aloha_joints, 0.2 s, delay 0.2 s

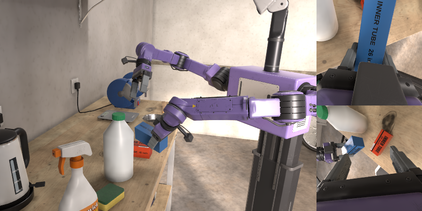R joints 142 76 53 106 93 79 11, 531 -313 263, 41 41 -82, -2 -89 -45, 94. L joints 98 12 74 68 -30 -62 -12, 563 -105 120, -5 -62 -78, -93 -25 26, 54. Torso joints 788. Camera 1122 706 547, -55 -79 -28, -83 56 4
[1.706, 0.202, 1.299, 1.188, -0.527, -1.081, -0.204, 0.57, 2.487, 1.326, 0.918, 1.846, 1.628, 1.380, 0.187, 0.99, 0.788]

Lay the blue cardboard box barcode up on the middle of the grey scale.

[1.773, 0.228, 1.273, 1.404, -0.593, -0.746, 0.109, 0.51, 2.386, 1.317, 0.936, 1.770, 1.880, 1.333, 0.202, 0.99, 0.789]
